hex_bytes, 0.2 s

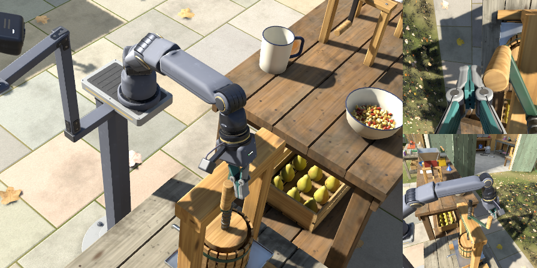R 152 985 785, 20 94 -27, -74 32 60, 0. Camera 2193, 5 72 69, 100 -6 0

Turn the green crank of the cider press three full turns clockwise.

91FA0376D7DC7F1801FD6
